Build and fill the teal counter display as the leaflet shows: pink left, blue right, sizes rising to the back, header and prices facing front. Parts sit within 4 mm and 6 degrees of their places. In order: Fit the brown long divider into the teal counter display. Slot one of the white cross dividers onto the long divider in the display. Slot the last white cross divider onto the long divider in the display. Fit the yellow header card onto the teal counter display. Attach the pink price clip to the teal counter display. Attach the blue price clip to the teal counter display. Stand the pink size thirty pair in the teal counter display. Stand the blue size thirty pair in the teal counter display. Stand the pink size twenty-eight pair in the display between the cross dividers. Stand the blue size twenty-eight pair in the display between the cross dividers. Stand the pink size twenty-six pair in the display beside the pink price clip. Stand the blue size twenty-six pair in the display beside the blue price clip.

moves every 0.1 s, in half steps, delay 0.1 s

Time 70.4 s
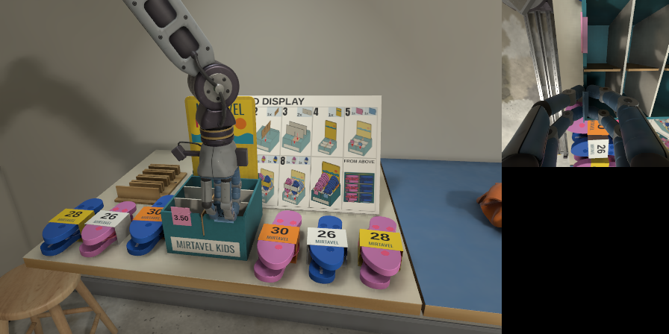C524 R479590400499600501520499598001t519492645i518509645m482509646r482491645e425452380

R501518498
R499514497
hold
hold
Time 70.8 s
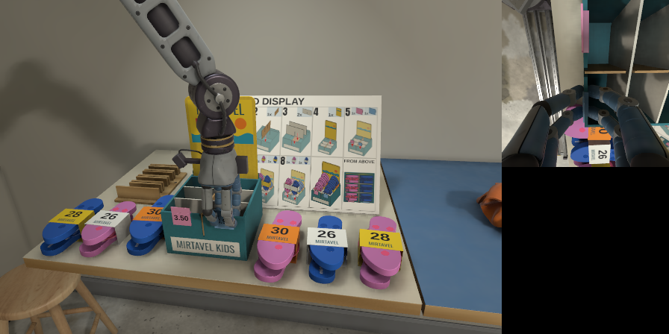C524 R479593399500600501520499598001t519492645i518509645m482509646r482492645e426454380

R500502500
hold
Rt500520489i500470482m500469481r500530482
Rt500507497i500489495m500488495r500511495
Rt500499500i500500501m500500501r500501500
Ri500501500m500501500r500499500
hold
Rt500500499i500500499m500500499
Rt500498499i500502499m500502499r500498499
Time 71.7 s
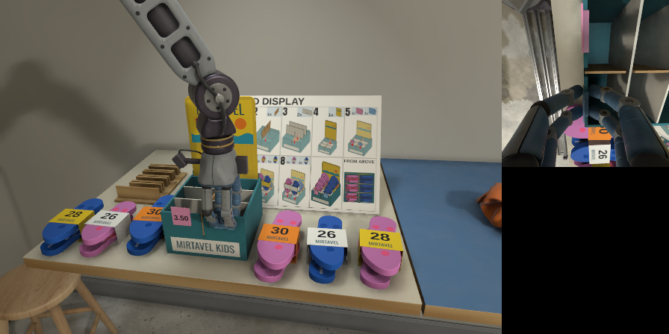C524 R479593399500600501520499598005t519490646i518512646m482511646r482489646e427454380

Rt500493500i500506500m500506500r500494500
Rt500492501i500507500m500508500r500492500
Rt500495501i500504501m500505501r500495501
hold
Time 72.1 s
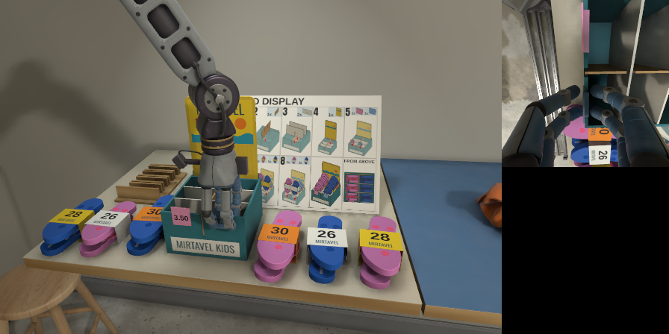C524 R479594399499600501520499598016t519484646i518516646m482516646r482484646e427455380

Rt500500501
hold
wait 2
R500480500t500498500i500502500m500501500r500498500
R500460500500502500500t500495500i500505500m500505500r500495500
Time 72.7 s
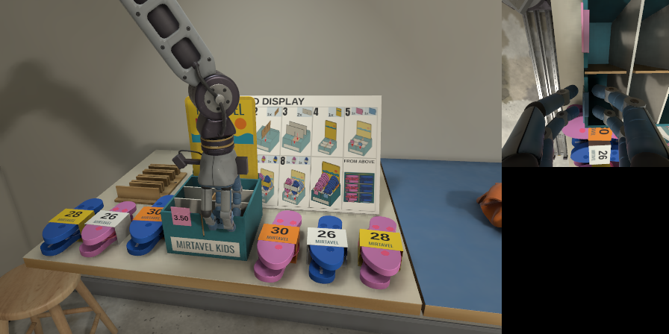C524 R479593399499600501520499598019t519482647i518518646m482518647r482482646e427455380

R501444496500506500500t500491500i500508500m500508500r500491500
R505444491498514499500t500490500i500510500m500510500r500489500
R508450482496524499500t500489500i500511500m500511500r500489500
R512462477496532499500t500489500i500512500m500512500r500489500
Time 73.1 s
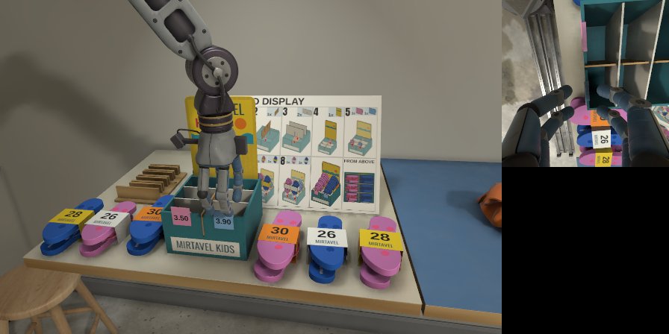C524 R480581397500600500530500596042t519470647i518529646m482529647r482471646e421447377

R514470475496536499500t500489500i500512500m500512500r500489500
R516472478496538499500m500508500
R518476483496540499500
R522482490497540497500
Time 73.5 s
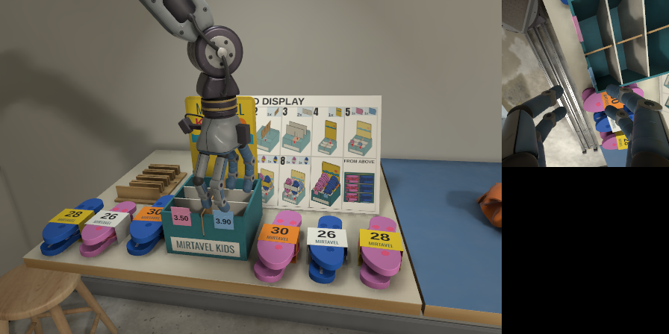C524 R483575393501600497552502586063t519460647i518540646m482539647r482461646e420445375

R525488500495538496500
R527494509494538498500
R529498514496538499500
R530500516496540499500
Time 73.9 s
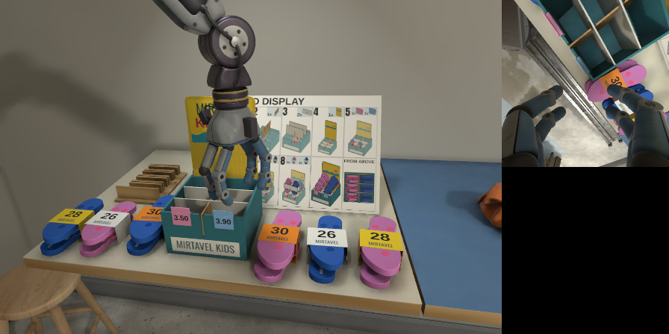C524 R489573393501600493576503564065t519459647i518540646m482540647r482460646e422447376

R530500516497540497500
R530502516497538497500
R530500516497538497500
R530500516496538499500
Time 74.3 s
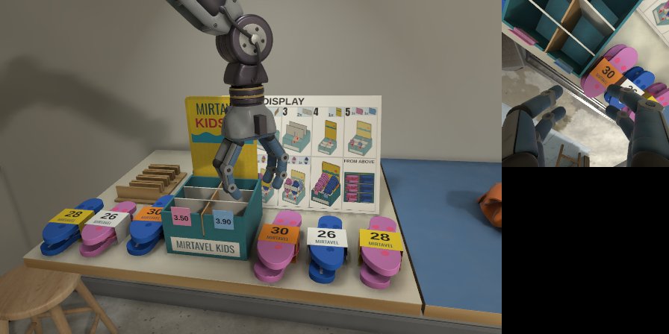C524 R495573396501600491590503543065t519459647i518540646m482540647r482460646e424451378

R530500516494538498500
R530502516494538498500
R531504521497540497500
R532510523497540497500
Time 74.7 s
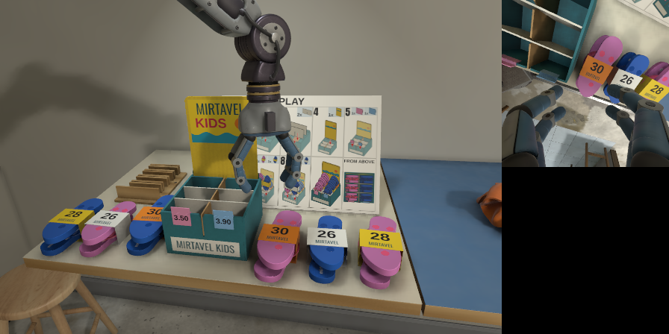C524 R502573400499599487599503515065t519459647i518540646m482540647r482460646e428457381

R533526534497538497500
R534540545496538499500
R534552555496536499500
R534560557497532497500
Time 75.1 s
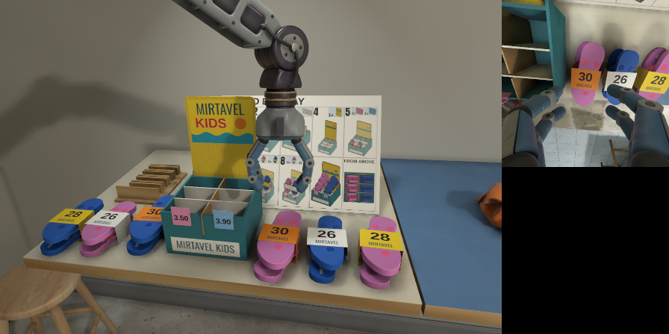C524 R509579408496599485599502486065t519459647i518540646m482540647r482460646e434469386

R527552547497524497500
R517536533499516497500
R509518518501508498500
hold
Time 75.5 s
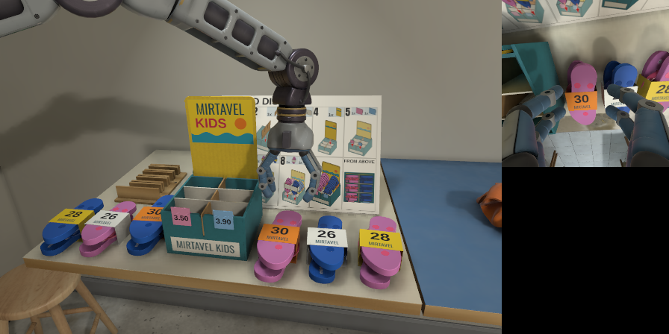C524 R514589416495598483596500470065t519459647i518540646m482540647r482460646e438486392

R502500501500500500500
hold
R500500500
hold
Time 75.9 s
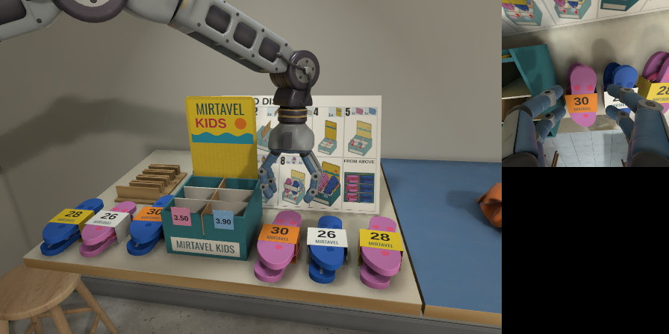C524 R514589417495598483595500470065t519459647i518540646m482540647r482460646e439487393

hold
hold
R496520499
R492542499
R490560499
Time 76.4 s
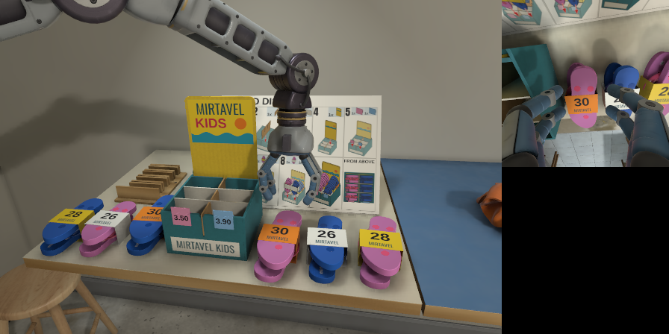C524 R513592417495598484595500470065t519459647i518540646m482540647r482460646e439488393

R492564499
R496558499
R500546500
R500524500
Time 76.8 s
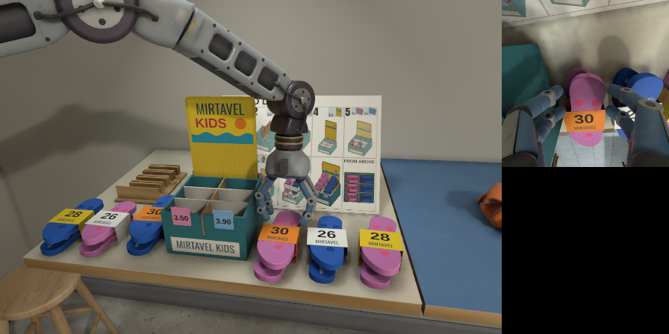C524 R512604416495598483595500470065t519459647i518540646m482540647r482460646e440494394

hold
R500500500
hold
Rt500502500i500498500m500498500r500502500
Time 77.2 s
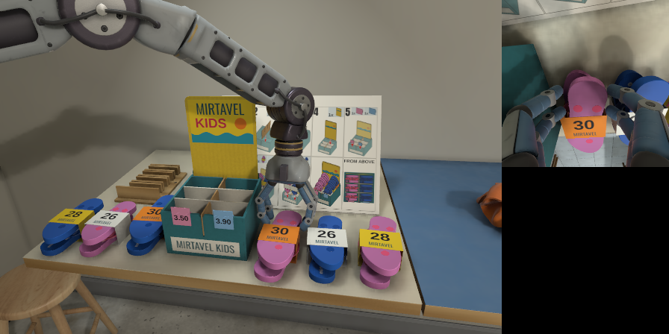C524 R512606416495598483595500470065t519459647i518540646m482540647r482460646e441497394

Rt500505500i500495500m500495500r500505500
Rt500508500i500491500m500491500r500509500
Rt500510500i500489500m500490500r500511500
Rt500511500i500502500m500489500r500507500
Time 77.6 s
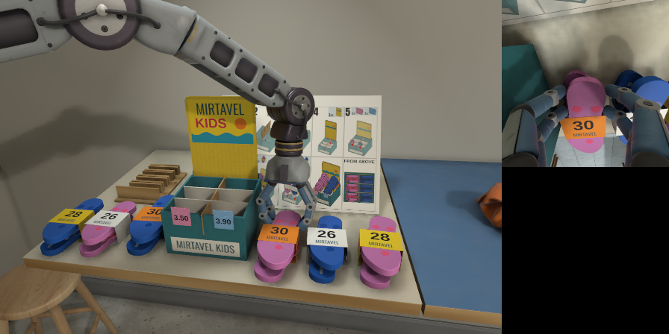C524 R512606416495598483595500470054t519466647i518536647m482535647r482465647e441497394

Rt500502499i500497499m500496499r500503499
R500500500t500506498i500487498m500488497r500511498
Rt500511496i500477495m500480494r500518495
R500496500t500514496i500477495m500479494r500521495
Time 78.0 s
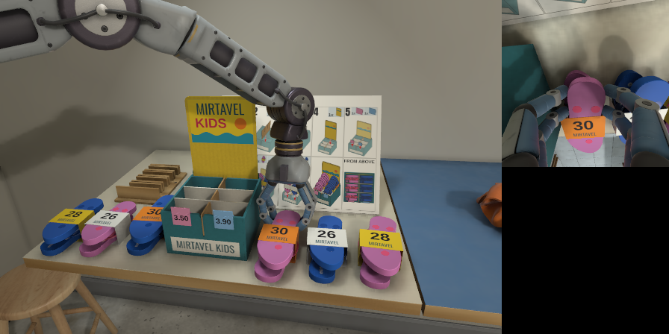C524 R512606416495598483595500470049t519469647i518534646m482532647r482466646e441497394

R500480500i500480495r500521495
R501458498503500499500m500482495
R503432490509500497500
R504412480518500495500
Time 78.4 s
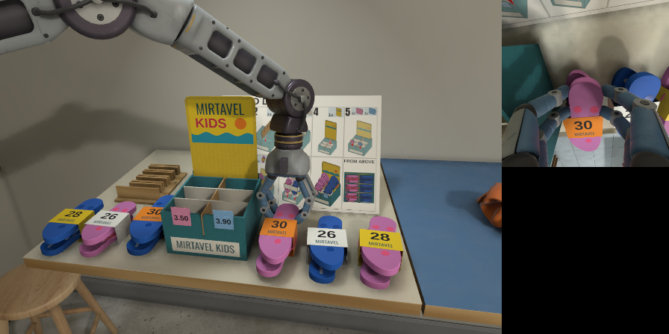C524 R512601416495599485595500470042t519471646i518530646m482528646r482470646e440493393

R506400470529500495500
R506402464534498492500
R506404462536498493500
R504404463538500493500
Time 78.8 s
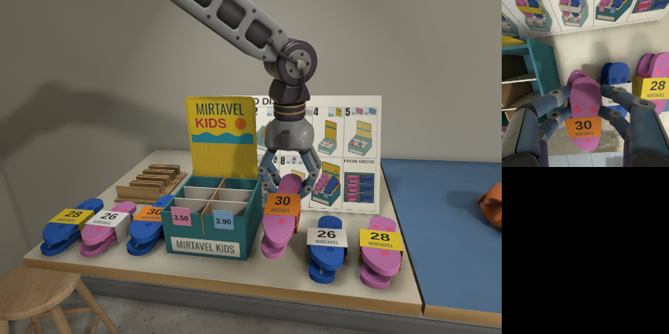C524 R513580410501600507596501471039t519473645i518528645m482527645r482471646e436472383

R497410463539500492500
R488418467537498491500
R470430475536498493500
R452442480538500493500
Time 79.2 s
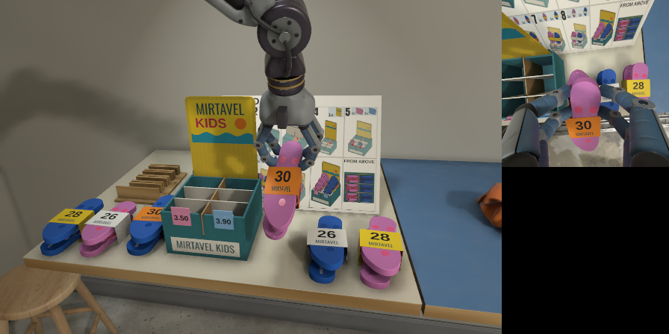C524 R512562404507594534596502472038t519474645i518528645m482526645r482472646e430455370

R434456485539500492500
R421466491539498492500
R415472495538498493500
R413472495538498493500
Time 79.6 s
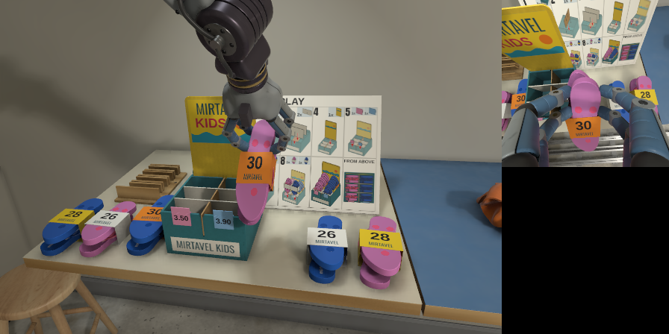C524 R497553403513580559596504474037t519474645i518527645m482526645r482472646e420441360

R414474499538498493500
R418478507539498492500
R427488523539498492500
R438496541537498491500
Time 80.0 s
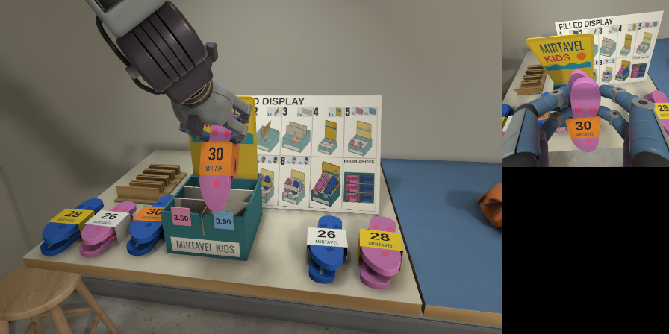C524 R480547404517560578597505475037t519474645i518527645m482526645r482472646e412434354

R450508564537498491500
R459516581539498492500
R467522588536498493500
R473522584533498494500
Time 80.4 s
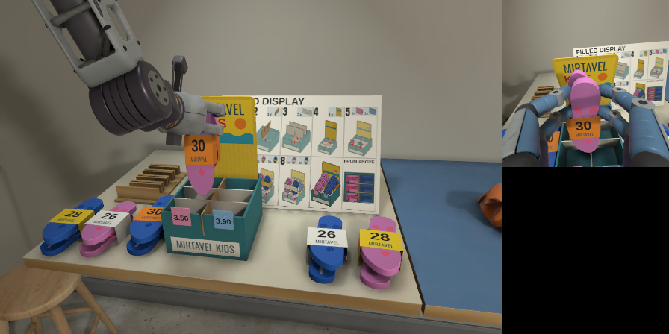C524 R470548419520535591597504477037t519474645i518527645m482526645r482472646e417438357

R480516567527498494500
R486512548518500495500
R493506523t500507498i500487497m500488497
hold
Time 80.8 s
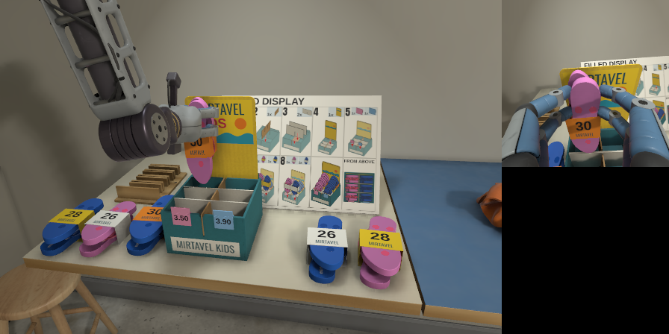C524 R466551432521519596598504478037t519474645i518527645m482525645r482472646e425448366

R500498500502498501500
hold
R500500500
hold
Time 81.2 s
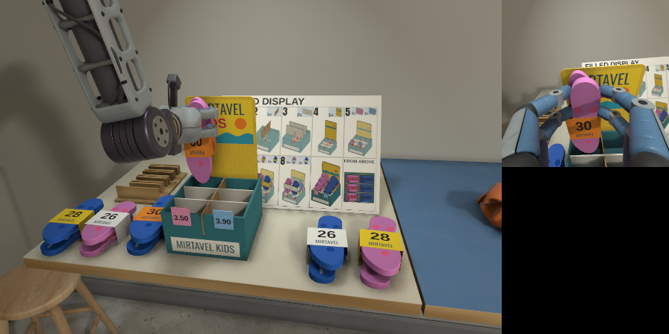C524 R466551433520518596598505479037t519474645i518527645m482526645r482472646e426449367

hold
R499504504501502503500
R498512508
R498518506501502503500
R499520502r500516495
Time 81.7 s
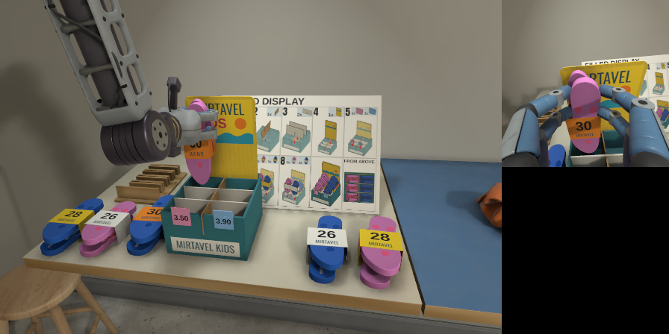C524 R466552434520518596597506478037t519474645i518527645m482526645r482472646e426450368

hold
R500504500
hold
hold
R500516500
